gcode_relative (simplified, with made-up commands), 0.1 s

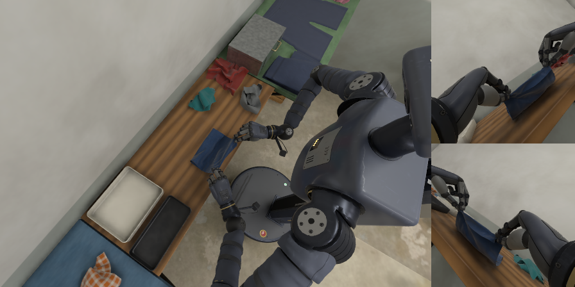R 365 -24 92, 68 49 -54, 44 32 84, 0, tips 15 40 125, 26 48 125, 7 50 127, -10 43 56, -22 42 51. L 368 152 93, 68 -49 -55, -44 32 -84, 0, tips 15 -40 125, 25 -48 125, 6 -49 126, -10 -43 56, -22 -42 51. Base. Camera 311 347 876, 14 -35 -92, -85 -52 7

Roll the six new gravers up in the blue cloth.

T1 G91 G1 X7.6 Y-0.5 Z5.4 A-0.9 B2.1 C-0.4 S0.5
T2 G91 G1 X7.7 Y0.5 Z5.3 A1.5 B2.0 C0.5 S0.0
